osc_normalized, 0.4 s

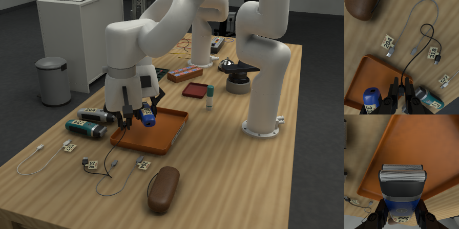R 447 256 79, -2 34 -94, -100 -6 0, 46. L 530 375 119, 0 -3 -100, 100 -1 0, 12. Camera 629 1288 632, -23 -85 -47, -97 25 2

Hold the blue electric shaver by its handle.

[-0.005, 0.029, 0.004, 0.000, 0.005, -0.056, 0.17, -0.041, -0.013, 0.001, 0.001, -0.004, 0.019, 1.00]
